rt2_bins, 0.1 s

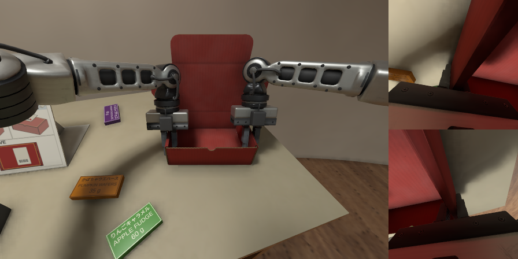R 389 -222 38, -41 7 -91, -16 -99 0, 15. L 429 6 23, -39 6 -92, -16 -99 0, 13. Base. Head -10 42. Camera 120 -13 377, 74 -13 -67, -17 -99 0

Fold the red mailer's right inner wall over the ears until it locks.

0 128 128 123 129 131 129 255 128 128 128 128 128 128 224 128 128 128 128 128
